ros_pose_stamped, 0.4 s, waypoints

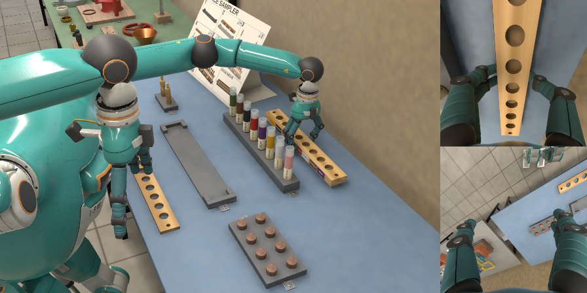R 328 -293 344, 0 0 -100, 0 100 0, 126, tips 0 -75 146, 12 74 147, -12 74 147. L 660 328 28, 0 -1 -100, 89 47 0, 43, tips 0 30 145, 12 -31 146, -12 -31 146. Base. Camera 526 -860 856, -8 81 -58, 100 9 -1
right_pose: {position: {x: 0.3281, y: -0.2928, z: 0.3436}, orientation: {x: 0.000, y: -1.000, z: -0.001, w: 0.000}}
right_gripper: {position: 0.1261}
right_thumb: {thumb_x: 0.0000, thumb_y: -0.0749, thumb_z: 0.1456}
right_index: {index_x: 0.0115, index_y: 0.0736, index_z: 0.1467}
right_middle: {middle_x: -0.0115, middle_y: 0.0736, middle_z: 0.1467}
left_pose: {position: {x: 0.6598, y: 0.3278, z: 0.0282}, orientation: {x: 0.517, y: 0.856, z: -0.004, w: 0.001}}
left_gripper: {position: 0.0432}
left_thumb: {thumb_x: 0.0000, thumb_y: 0.0296, thumb_z: 0.1448}
left_index: {index_x: 0.0115, index_y: -0.0307, index_z: 0.1465}
left_middle: {middle_x: -0.0115, middle_y: -0.0306, middle_z: 0.1465}
base: {forward: 0.0000, left: 0.0000, turn_left: 0.000}

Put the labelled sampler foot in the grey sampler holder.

right_pose: {position: {x: 0.3272, y: -0.2931, z: 0.3440}, orientation: {x: 0.000, y: -1.000, z: -0.001, w: 0.000}}
left_pose: {position: {x: 0.6443, y: 0.3241, z: 0.1172}, orientation: {x: 0.520, y: 0.854, z: -0.002, w: 0.005}}
left_gripper: {position: 0.0287}
left_thumb: {thumb_x: 0.0000, thumb_y: -0.0058, thumb_z: 0.1291}
left_index: {index_x: 0.0115, index_y: -0.0007, index_z: 0.1365}
left_middle: {middle_x: -0.0115, middle_y: -0.0005, middle_z: 0.1365}
base: {forward: -0.0001, left: -0.0001, turn_left: 0.000}
